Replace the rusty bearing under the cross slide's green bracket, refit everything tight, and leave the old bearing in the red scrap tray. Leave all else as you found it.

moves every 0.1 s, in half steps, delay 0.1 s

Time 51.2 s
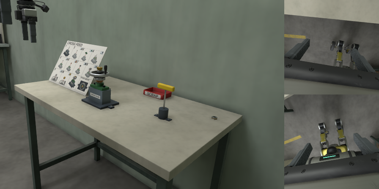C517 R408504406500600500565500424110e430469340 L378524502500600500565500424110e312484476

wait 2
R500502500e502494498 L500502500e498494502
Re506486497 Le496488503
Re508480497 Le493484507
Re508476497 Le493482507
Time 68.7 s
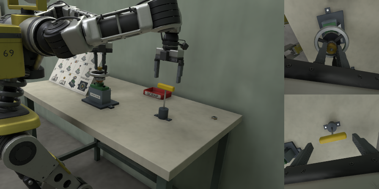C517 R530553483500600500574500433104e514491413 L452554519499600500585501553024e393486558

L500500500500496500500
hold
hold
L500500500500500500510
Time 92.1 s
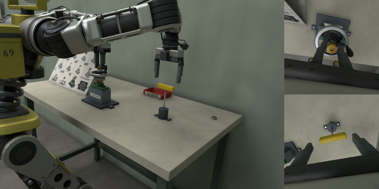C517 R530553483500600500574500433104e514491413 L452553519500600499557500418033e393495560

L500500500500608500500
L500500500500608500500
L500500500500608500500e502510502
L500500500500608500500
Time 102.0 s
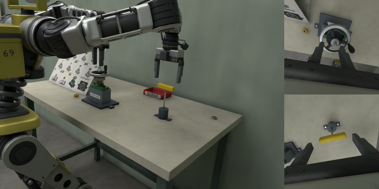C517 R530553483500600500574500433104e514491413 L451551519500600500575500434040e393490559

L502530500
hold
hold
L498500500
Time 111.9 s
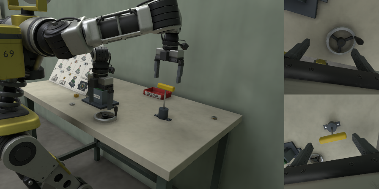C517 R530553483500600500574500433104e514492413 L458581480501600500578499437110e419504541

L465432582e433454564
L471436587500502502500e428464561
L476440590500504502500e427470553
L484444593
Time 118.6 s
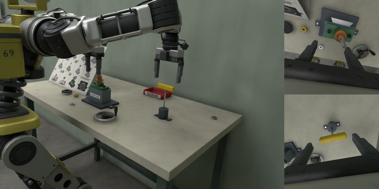C517 R530553483500600500574500433104e514492413 L448558517499600500575500434072e392497562

L531536512
L511538509
L502528502
hold
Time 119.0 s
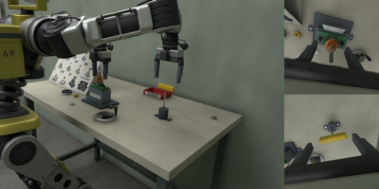C517 R530553483500600500574500433104e514492413 L452565519500600500575500434072e395501561

L500502500
hold
hold
L500500500500500500460
L500500500500500500460
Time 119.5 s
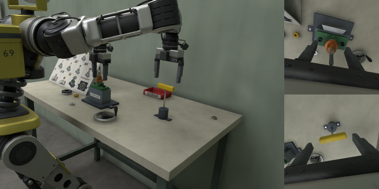C517 R530553483500600500574500433104e514492413 L452565519500600500575500434051e394501561

L500500500500500500460
L500500500500500500468
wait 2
L500490500
L500472500e496478498
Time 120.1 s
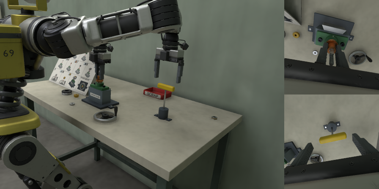C517 R530553483500600500574500433104e514492413 L452565519500600500575500434021e394501561

L500448500
L500426500
L500420500
L502428502500496500500
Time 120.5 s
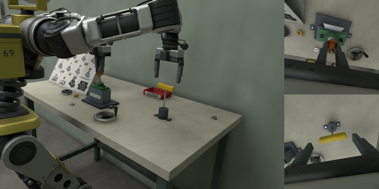C517 R530553483500600500574500433104e514492413 L452552519500600500575500434021e393493560

L513458512500490500500
L531498528500482500500
L543538542500474500500
L548564547500468500500
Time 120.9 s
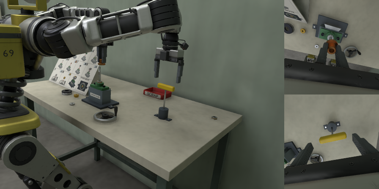C517 R530553483500600500574500433104e514492413 L456547523500600500581500441021e395494559

L548578547502464500500e525534495
L549584545502464498500e529536492
L545586542500464498500
L541588540500464498500
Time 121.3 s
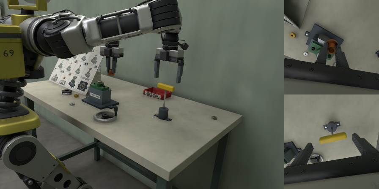C517 R530553483500600500574500433104e514492413 L467564533500600500594500465021e401502558

L538592535500464498500
L534594531500464498500
L525586523500472498500e522544485
L513568512500482500500
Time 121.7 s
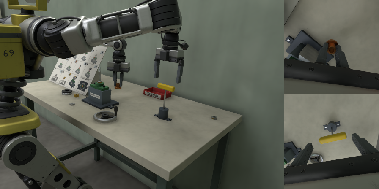C517 R530553483500600500574500433104e514492413 L474584540500600500600500491021e406514555

L503550504502490500500
L502534500
L500520500
hold
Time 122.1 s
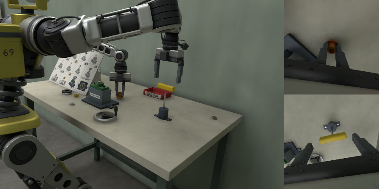C517 R530553483500600500574500433104e514492413 L476594542500600500600500497021e408518553

hold
hold
R499516496502498500500 L500500500500500500517
R497534492504498499500
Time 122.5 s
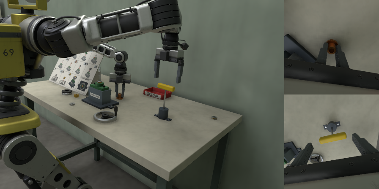C517 R530554483500600500575500433104e514492412 L475595541500600500600500497021e408518553

R499554492
R500564498
R502554502
R500536502 L500496500
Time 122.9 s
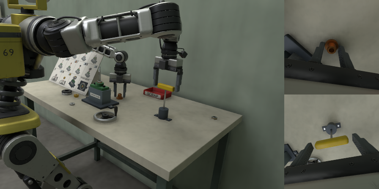C517 R530566482500600502575501434104e516497412 L475595541500600500600500497038e408518553

R500516500 L498480498500502500500
L495460495500506500500
R500500500 L479434491500514500500
L463416487500520500500
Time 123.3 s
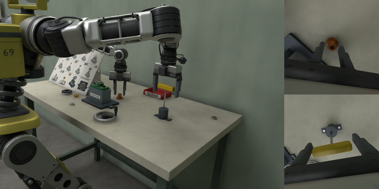C517 R530569482500600502575501434104e516498412 L474589541500600500600500494038e405514556

L442416495498524500500e447446534
L425426504498524500500e431450537
L413440515500524500500e417458538
L406452522500526502500
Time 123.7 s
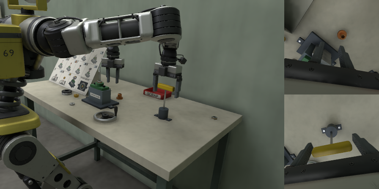C517 R530569482500600502575501434104e516498412 L461571540501600500597499476038e390503563

L402464528500526502500
L401470532500524502500
L401476536500524502500
L402482540500524502500e392496510
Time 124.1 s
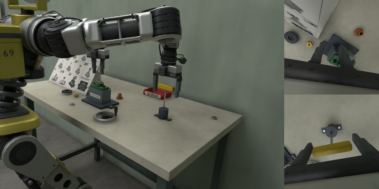C517 R530569482500600502575501434104e516498412 L440563546501600500591499458038e368500569

L401490546500524502500e389500502
L405494550500524502500
L413496553500524502500
L426498555500522502500
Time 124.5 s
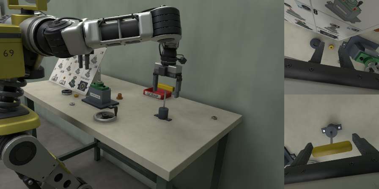C517 R530569482500600502575501434104e516498412 L419561557501600500582499442038e345502568

L454500546500516502500
L479502536500510502500
L495500520
L499500506
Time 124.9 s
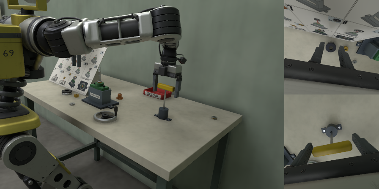C517 R530569482500600502575501434104e516498412 L410561566500600500575500434038e338504566

hold
hold
R500500500500500500460
R500500500500500500460
R500500500500500500460
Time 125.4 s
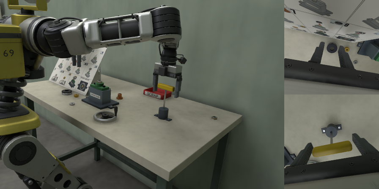C517 R530569482500600502575501434084e516498412 L410561566500600500575500434038e338504566

R500500500500500500490
R500492500500500500490
R500476498500500500490
R500456498
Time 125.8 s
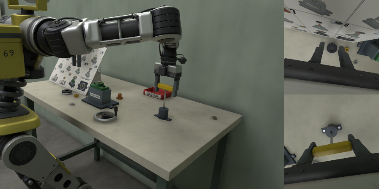C517 R530567482500600502575501434083e515497411 L410561566500600500575500434038e338504566

R500440498
R500442498
R500456498
R500474500
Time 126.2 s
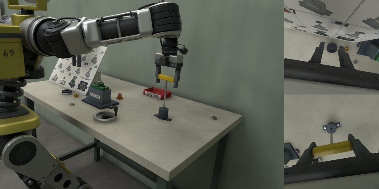C517 R530556482501600502575501434083e515494410 L410561566500600500575500434038e338504566

hold
hold
hold
R487494504500522500500
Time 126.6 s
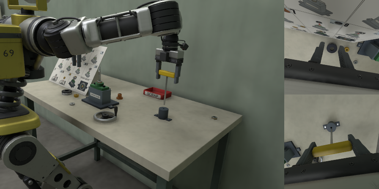C517 R530554482500600502575501434083e514494410 L410561566500600500575500434038e338504566

R474488511500548500500e497484508
R457484521500574500500e495474511
R444484525500596500500e495474522
R438484528500606502500e493470525
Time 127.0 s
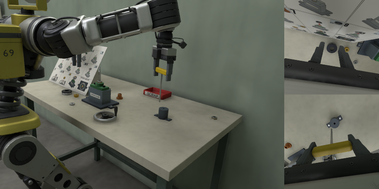C517 R522551485502600501531501405083e514490413 L410561566500600500575500434038e338504566

R436486528500608502500
R434488528500610500500
R434488530502614500500
R432488530502614502500e483462538
